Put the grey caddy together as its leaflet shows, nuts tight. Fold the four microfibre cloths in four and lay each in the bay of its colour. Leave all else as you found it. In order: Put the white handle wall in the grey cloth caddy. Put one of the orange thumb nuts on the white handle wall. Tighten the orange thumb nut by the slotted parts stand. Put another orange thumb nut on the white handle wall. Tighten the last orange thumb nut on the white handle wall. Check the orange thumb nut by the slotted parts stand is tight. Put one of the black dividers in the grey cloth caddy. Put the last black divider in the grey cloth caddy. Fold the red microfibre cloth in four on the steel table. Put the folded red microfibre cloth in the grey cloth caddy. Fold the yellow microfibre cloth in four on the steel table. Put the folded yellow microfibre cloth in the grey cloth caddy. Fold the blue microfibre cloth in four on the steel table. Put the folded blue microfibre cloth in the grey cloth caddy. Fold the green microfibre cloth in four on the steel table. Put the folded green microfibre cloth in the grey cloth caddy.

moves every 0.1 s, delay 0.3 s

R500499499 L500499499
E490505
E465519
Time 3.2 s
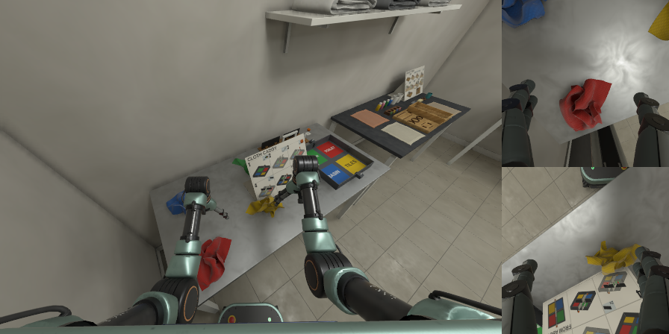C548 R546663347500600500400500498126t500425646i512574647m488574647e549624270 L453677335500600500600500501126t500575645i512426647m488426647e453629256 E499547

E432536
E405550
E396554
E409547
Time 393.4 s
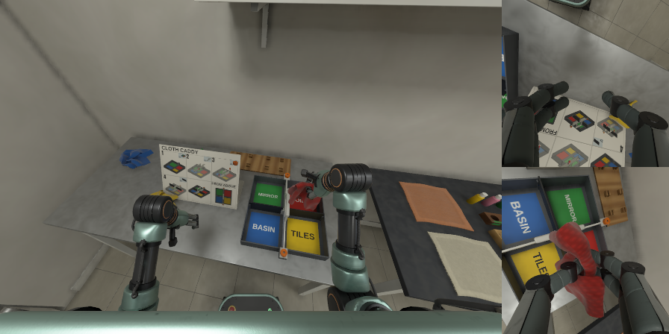C549 R555632339492587548539458582000t500492645i512509646m488509646e561631249 L437656311500598521402503483044t500531645i512470647m488470646e434633227 E500549

R508510494496496499500
R511515492494494498500
R513517490493493498500
R513519490492493498500
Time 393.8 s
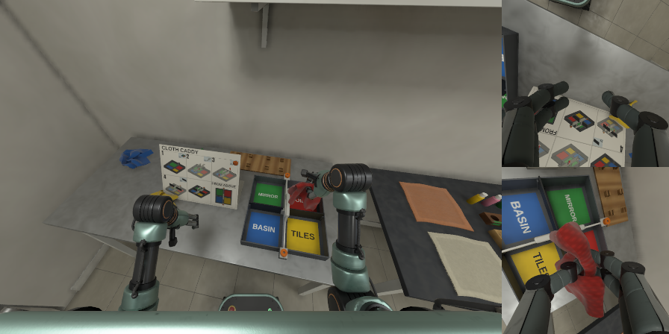C549 R556634338492588546537459584000t500492645i512509646m488509646e565631249 L437656311500598521402503483044t500531645i512470647m488470646e434633227 E500549

R513519490492493498500
R512520490492493497500
R511521491491493497500
R507525494490495497500
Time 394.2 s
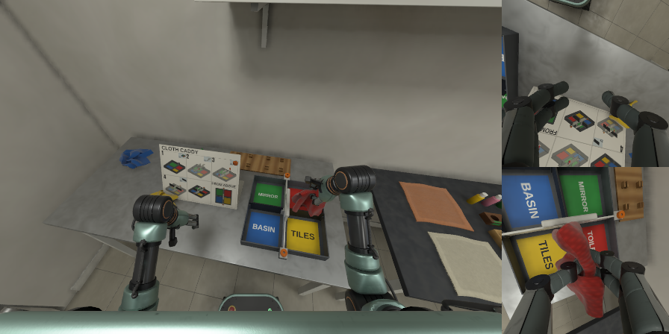C549 R561642335491593536528467590000t500492645i512509646m488509646e575630247 L437656311500598521402503483044t500531645i512470647m488470646e434633227 E500549

R502528497490498497500
R499531498490500496500
R498530500490501496500
R500526506490500496500
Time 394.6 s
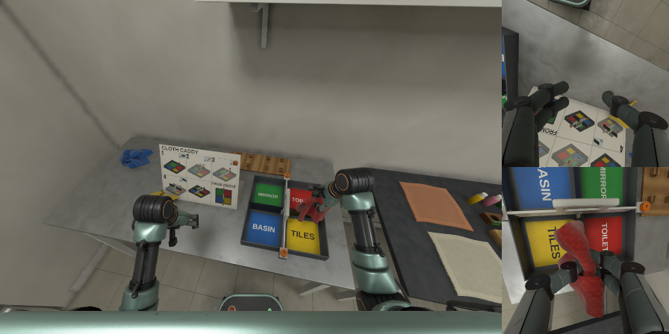C549 R565652332492597523519479596000t500492645i512509646m488509646e575630248 L437656311500598521402503483044t500531645i512470647m488470646e434633227 E500549

R502521513491500497500
R504515522491500497500
R505512527492500498500
R505510529493500499500
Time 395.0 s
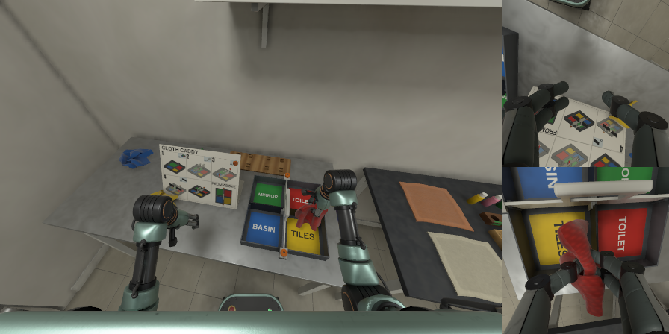C549 R565664333498600509518492598000t500492645i512508646m488509646e568630254 L437656311500598521402503483044t500531645i512470647m488470646e434633227 E500549

R505511528493500501500
R505510524494500501500
R504507517496500501500
R502503508
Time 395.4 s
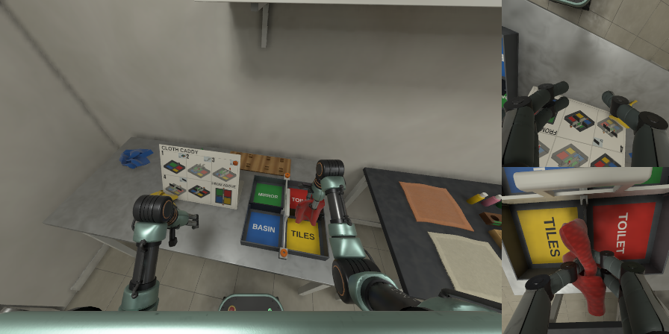C549 R567669344499600497518503598000t500492645i512508646m488509646e566624269 L437656311500598521402503483044t500531645i512470647m488470646e434633227 E500549

R501500502500500500500
hold
hold
hold
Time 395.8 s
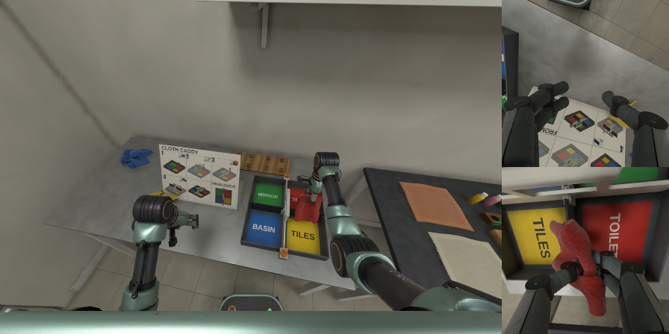C549 R568672350498600491518509598000t500492645i512508646m488509646e567620275 L437656311500598521402503483044t500531645i512470647m488470646e434633226 E500549

R499499498
R499499497 B502500500
R498499495 B504499500
R498499494 B506498500
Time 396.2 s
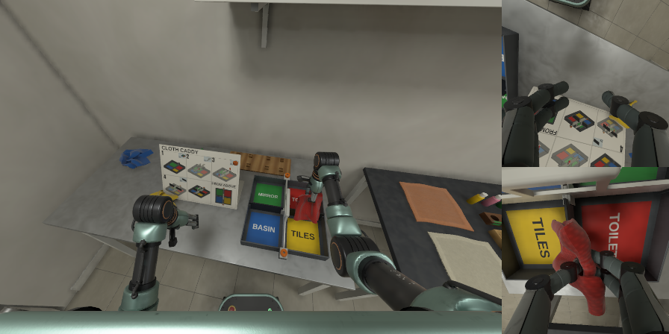C549 R569672350498600492518509598000t500492645i512508646m488509646e567620276 L437656311500598521402503483044t500531645i512470647m488470646e434633227 E500549

R498500493 B507498500
R498500491 B508498499
R496499490 B510497499
R495498488 B511496500
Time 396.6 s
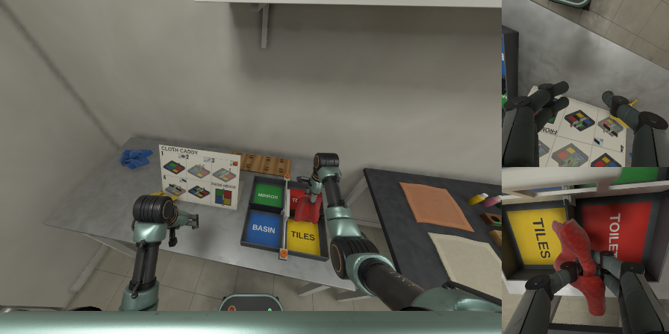C549 R568672349498600492518508598000t500492645i512508646m488509646e567622274 L437656311500598521402503483044t500531645i512470647m488470646e434633227 E500549

R496499487 B512496500
R496500486 B513496499
R496499485 B515496499
R495499485 B515496500
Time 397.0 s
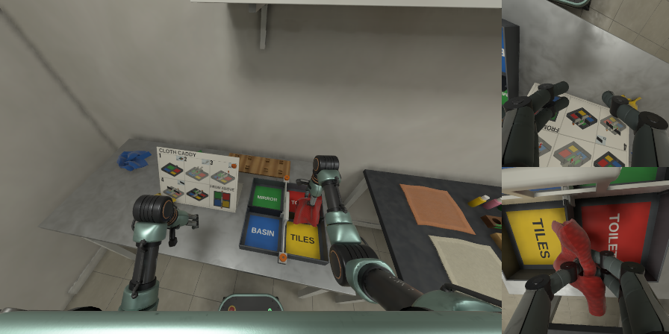C549 R566672344498600492518508598000t500492645i512508646m488509646e566624270 L437656311500598521402503483044t500531645i512470647m488470646e434633227 E500549

R494499483 B516496500
R494499483 B516496499
R494499482 B517495499
R494500483499499500500 B517495499
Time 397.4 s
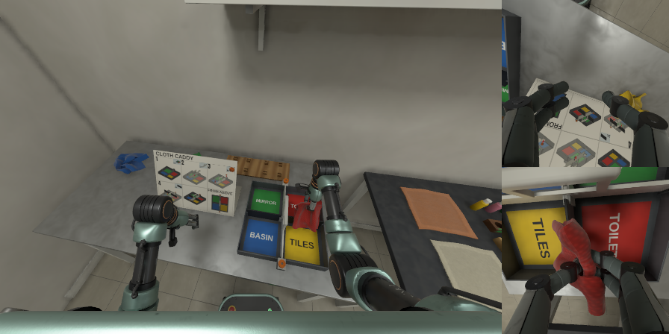C549 R564672339498600492518508598000t500492645i512508646m488509646e565627265 L437656311500598521402503483044t500531645i512470647m488470646e434633227 E500549

R495500483 B517495499
R495499482 B517495499
R495499483 B517495500
R494499484 B516496500
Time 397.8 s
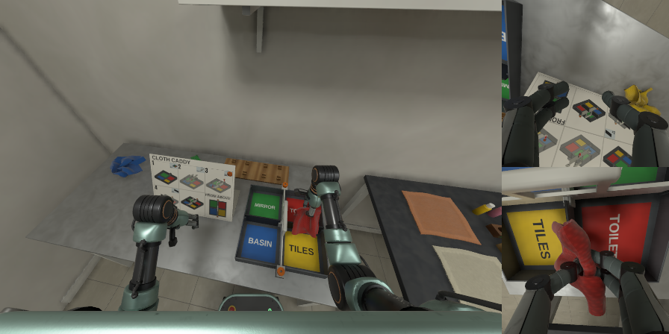C549 R562672332498600491517509598000t500492645i512508646m488509646e563629259 L437656311500598521402503483044t500531645i512470647m488470646e434633228 E500549

R495499484500500500500 B515496499
R495499485 B514496499
R496499486 B513496500
R496499487 B512496500
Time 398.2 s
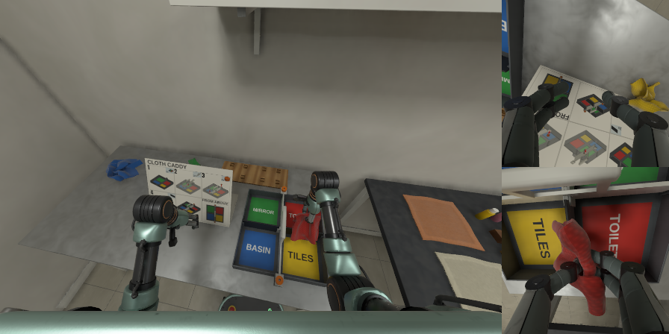C549 R560672325498600491517509598000t500492645i512508646m488509646e561631253 L437656311500598521402503483044t500531645i512470647m488470646e434633227 E500549

R496499488 B511497499
R497500490 B510497499
R497499492 B508498500
R497499493 B507498500
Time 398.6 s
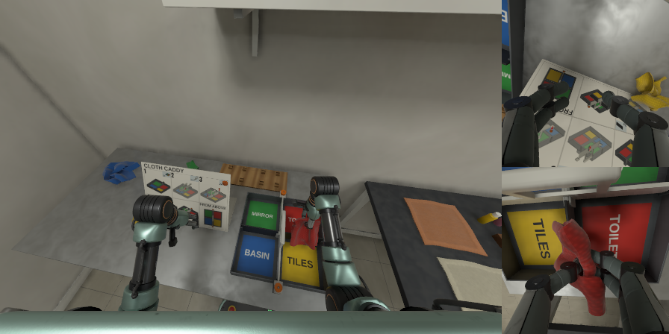C549 R558672320498600491517509598000t500492645i512508646m488509646e559632248 L437656311500598521402503483044t500531645i512470647m488470646e434633227 E500549

R498499493 B505499500
B504499500
R500499497
hold
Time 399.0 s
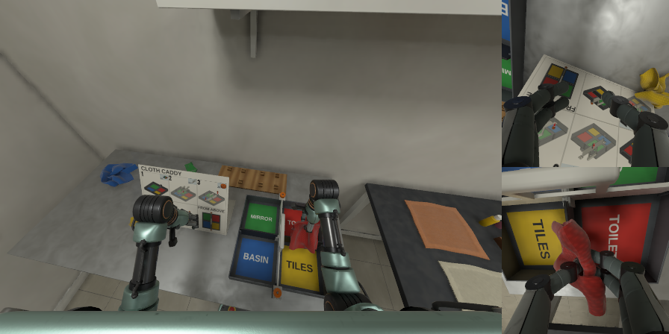C549 R557672317498600491517509598000t500492645i512508646m488509646e558632245 L437656311500598521402503483044t500531645i512470647m488470646e434633227 E500549

R500499499
hold
hold
hold
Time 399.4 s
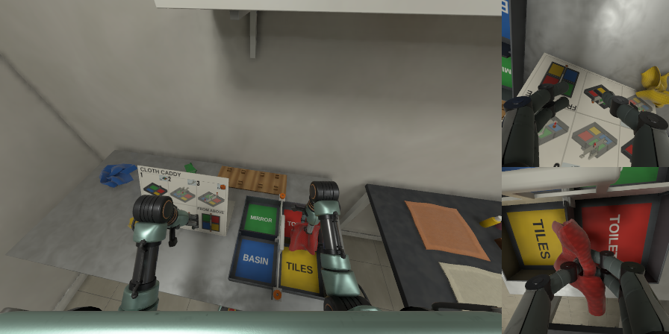C549 R557672316498600491517509598000t500492645i512508646m488509646e558632244 L437656311500598521402503483044t500531645i512470647m488470646e434633227 E500549

R501503505498500500500
R501506510496500501500
R502509516493500501500
R503510518492500501500
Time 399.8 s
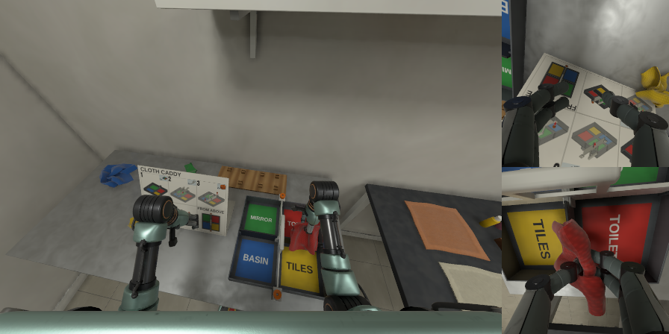C549 R557672317498600491517509598000t500492645i512508646m488509646e558632245 L437656311500598521402503483044t500531645i512470647m488470646e434633227 E500549

R503511520492500502500
R503511519492500502500
R503511520492500501500
R503511521493500501500
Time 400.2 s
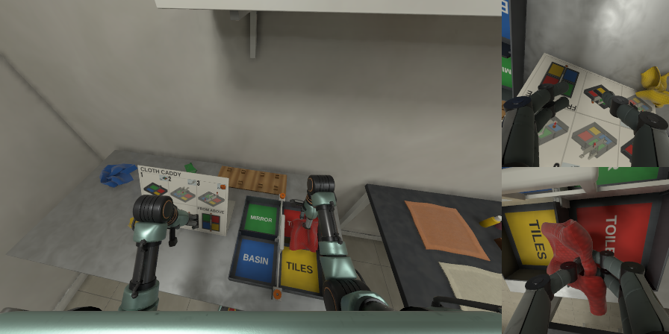C549 R558676323497598481517519597000t500492645i512508646m488509646e560629257 L437656311500598521402503483044t500531645i512470647m488470646e434633227 E500549

R504511521494500501500
R504511520493500502500
R504511520493500502500
R504510520494500501500
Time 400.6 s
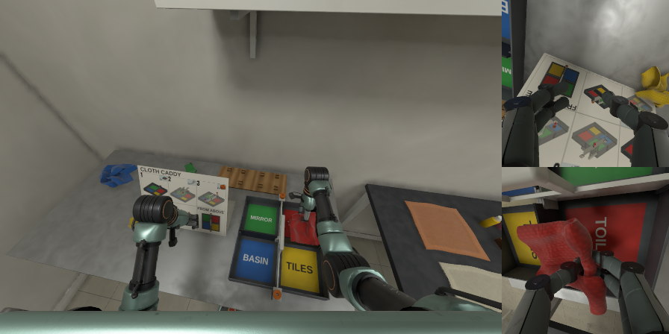C549 R559682332495595470516531594000t500492645i512508646m488509646e561623272 L437656311500598521402503483044t500531645i512470647m488470646e434633227 E500549

R503509517496500501500
R502507513497500500500
R501503505
R500500501500500500500
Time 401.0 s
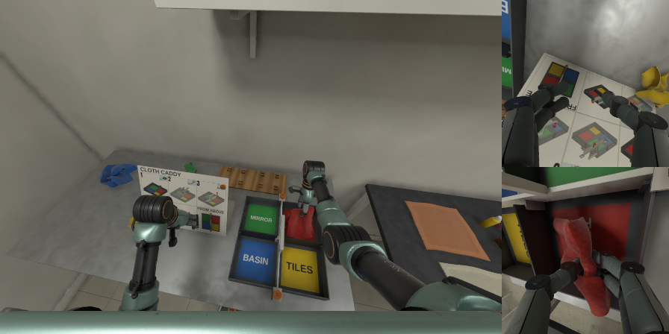C549 R560686340493592460516540590000t500492645i512508646m488509646e562611288 L437656311500598521402503483044t500531645i512470647m488470646e434633226 E500549

hold
hold
hold
hold
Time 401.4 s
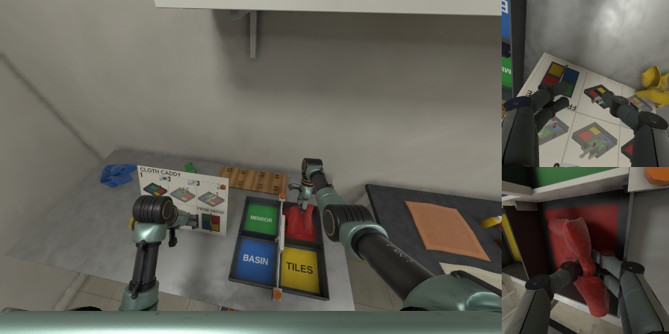C549 R561688342493591458515542589000t500492645i512508646m488509646e562607292 L437656311500598521402503483044t500531645i512470647m488470646e434633226 E500549

hold
hold
R500501496
R499503493499500500500
R498505490
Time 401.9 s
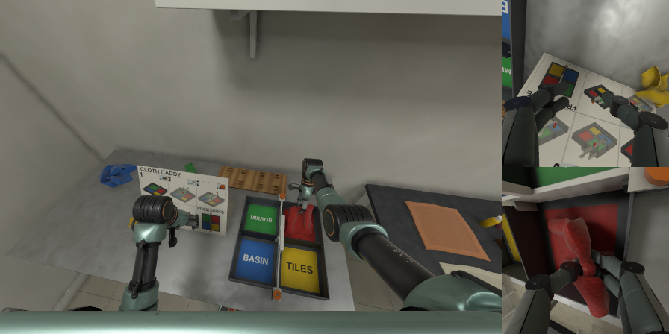C549 R561688343493591459515542589000t500492645i512508646m488509646e562607292 L437656311500598521402503483044t500531645i512470647m488470646e434633226 E500549

R497506489499500500500
R497508488498500500500
R497507489
R497506491499500501500
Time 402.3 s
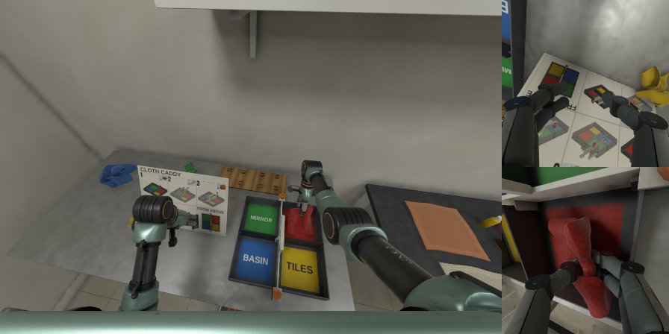C549 R560690340493590457515543589000t500492645i512508646m488509646e562609290 L437656311500598521402503483044t500531645i512470647m488470646e434633226 E500549

R498504492
R499501495
R500500497
hold
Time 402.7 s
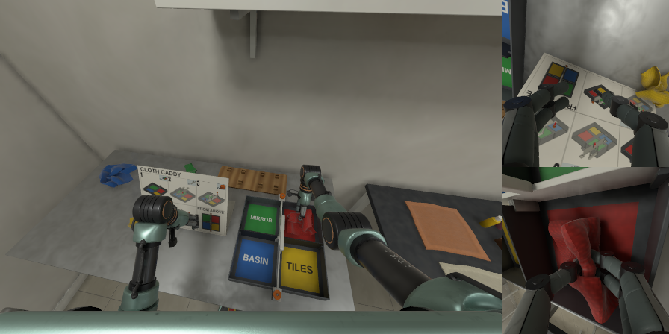C549 R559693337492589456515545588000t500492645i512508646m488509646e562610289 L437656311500598521402503483044t500531645i512470647m488470646e434633226 E500549

hold
hold
Rt500518490i500487494m500486494
Rt500506495i500497497m500496497
Rt500492499i500508500m500507500
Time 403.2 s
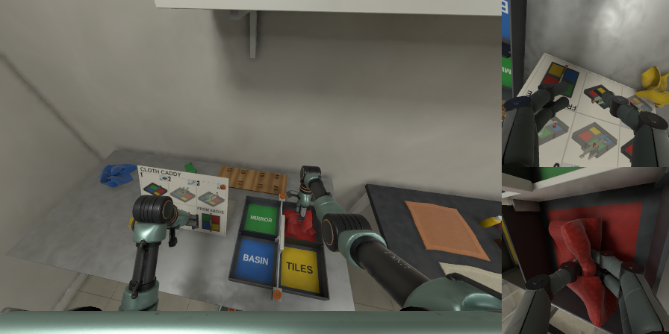C549 R559693336492589456515545588000t500492645i512508646m488509646e562611288 L437656311500598521402503483044t500531645i512470647m488470646e434633226 E500549

Rt500487501i500512501m500511501
Rt500486501i500513501m500512501
Rt500492501i500507501m500507501
hold
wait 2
